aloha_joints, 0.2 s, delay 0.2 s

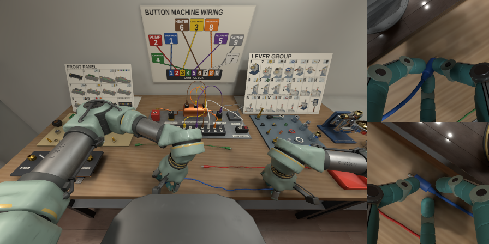R joints 78 67 -97 141 -155 123 124, 304 -354 20, 0 -30 -96, 1 96 -30, 23, tips 0 -20 146, 17 10 146, -17 9 147. L joints 84 10 -93 127 -139 134 157, 311 58 66, 0 29 -96, 1 96 29, 9, tips 0 15 144, 10 -6 144, -10 -6 144. Torso joints 308. Base. Head 0 42. Camera 108 -2 549, 74 0 -68, 0 -100 0
[1.474, 0.182, -1.617, 2.213, -2.425, 2.336, 2.746, 0.07, 0.000, 0.015, 0.144, 0.010, -0.006, 0.144, -0.010, -0.006, 0.144, 1.358, 1.173, -1.696, 2.467, -2.697, 2.146, 2.156, 0.16, 0.000, -0.020, 0.146, 0.017, 0.010, 0.146, -0.017, 0.009, 0.147, 0.308, 0.000, 0.000, 0.000, -0.001, 0.741]

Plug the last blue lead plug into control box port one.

[1.474, 0.180, -1.617, 2.208, -2.424, 2.336, 2.744, 0.00, 0.000, 0.008, 0.141, -0.003, 0.000, 0.137, 0.002, -0.002, 0.137, 1.344, 1.206, -1.699, 2.449, -2.699, 2.110, 2.131, 0.16, 0.000, -0.020, 0.146, 0.017, 0.010, 0.146, -0.016, 0.010, 0.146, 0.308, 0.000, 0.000, 0.000, -0.003, 0.741]
